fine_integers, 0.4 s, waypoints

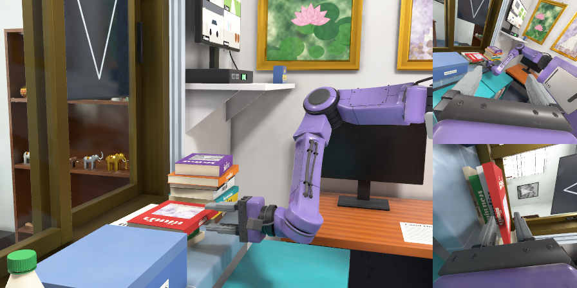R 512 -511 95, 65 -75 -7, 4 -5 100, 40. L 494 92 376, -22 -97 -7, -96 20 21, 94. Camera 963 394 410, -45 -88 -14, -89 45 1
51161,-51069,9539,15591,5845,5446,3953,49352,9213,37648,12066,-12178,8663,9400

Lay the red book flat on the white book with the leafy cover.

52972,-53011,11491,17544,6515,5002,3953,49330,9153,37676,12071,-12181,8669,9400
